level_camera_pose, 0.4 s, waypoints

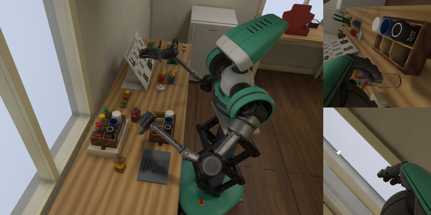R -24 676 1213, -21 -10 -97, -92 -31 23, 96, tips 15 -12 123, 21 106 124, 4 106 125, -13 107 122, -28 104 102. L -39 908 872, -38 90 21, -47 0 -88, 60, tips 15 -9 125, 24 -84 126, 6 -84 125, -10 -41 66, -21 -39 60. Base. Camera 1061, 3 66 75, 100 -5 0
R494669553479490403408469523096t500500500i500500500m500500500r500500500l500500500 L490727468462590521453500412060t500500500i500500500m500500500r500500500l500500500 B500500500

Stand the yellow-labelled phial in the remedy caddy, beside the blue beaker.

L466730436457590505487499401060
